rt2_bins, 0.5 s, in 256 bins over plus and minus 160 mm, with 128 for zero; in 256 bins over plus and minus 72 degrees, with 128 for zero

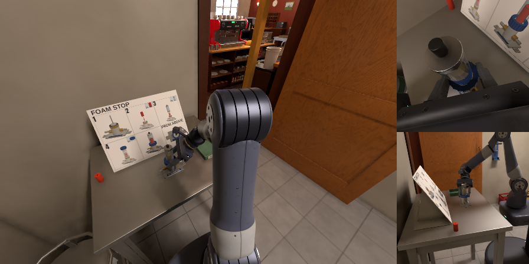R 466 53 64, 16 72 -68, 97 -23 -1, 54. Camera 19 117 580, 70 -33 -63, -43 -91 0

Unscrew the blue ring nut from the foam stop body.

0 126 128 128 128 128 199 152
